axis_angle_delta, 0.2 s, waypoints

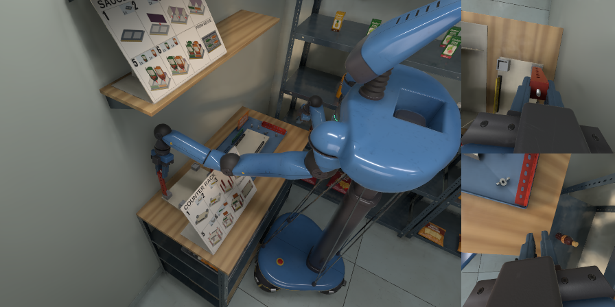R 332 -428 957, 33 -28 -90, 41 -82 40, 13. L 713 389 1025, 1 26 -97, 100 -4 0, 28. Base. Camera 52 889 1984, 35 -59 -73, -85 -52 2

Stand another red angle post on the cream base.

right position: 0.0 0.0 -0.1
left position: 0.1 0.0 -0.3; rotation: -0.65 -0.09 -0.76 0.7; gripper: 0.0
base: 0.0 0.0 0.0
